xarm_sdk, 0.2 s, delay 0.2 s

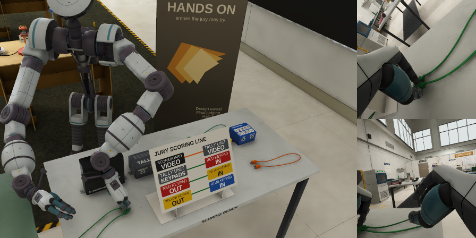R 862 208 104, 1 86 -51, 76 33 56, 31, tips 21 32 153, 30 83 155, 6 84 154. L 744 410 36, -19 19 -96, -71 -71 0, 0, tips 21 -43 153, 25 -71 155, 9 -55 79. Base. Camera 1728 682 1268, -81 -3 -58, -9 99 6
right.set_servo_cartesian([861.8, 208.3, 103.7, 132.5, -40.5, 148.5])
right.set_gripper_position(219)
right.move_thumb(21.2, 32.3, 153.3)
right.move_index(29.7, 83.1, 154.6)
right.move_middle(5.9, 83.6, 154.4)
left.set_servo_cartesian([744.2, 409.7, 35.5, -179.8, 15.6, -45.1])
left.set_gripper_position(0)
left.move_thumb(21.1, -43.3, 153.1)
left.move_index(24.6, -71.2, 155.1)
left.move_middle(9.0, -55.4, 79.3)
base.move(0.0, 0.0, 0.0)

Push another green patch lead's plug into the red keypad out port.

right.set_servo_cartesian([861.8, 208.3, 103.5, 132.5, -40.5, 148.5])
right.set_gripper_position(221)
right.move_thumb(21.4, 32.0, 153.4)
right.move_index(29.7, 83.7, 154.7)
right.move_middle(5.5, 84.2, 154.3)
left.set_servo_cartesian([747.5, 426.2, 21.2, -179.5, 15.3, -51.1])
left.move_thumb(21.7, -49.2, 151.2)
left.move_index(25.1, -65.1, 152.9)
base.move(0.1, 0.1, 0.0)
